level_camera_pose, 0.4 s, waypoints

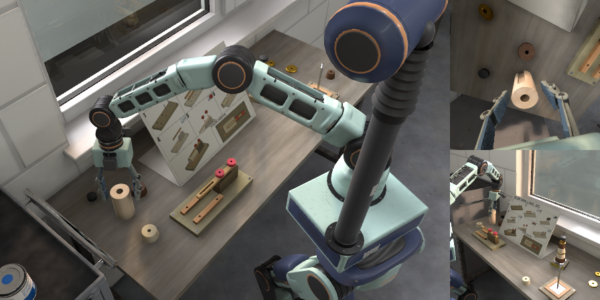R -298 1045 795, 0 99 -17, 100 0 -1, 80. Base. Camera 1135, 0 73 68, 100 0 0
R425761449500599483600500499080 B500500500

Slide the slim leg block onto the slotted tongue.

R425765449500599483600500499080
